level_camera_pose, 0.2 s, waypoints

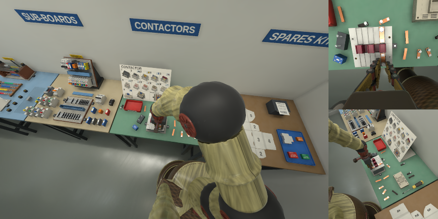R -30 819 293, 0 100 0, 99 0 -14, 18. Camera 933, 0 88 47, 100 0 0
R492705323500600500599500486018

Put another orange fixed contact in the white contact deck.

R499702323500600500599500486018
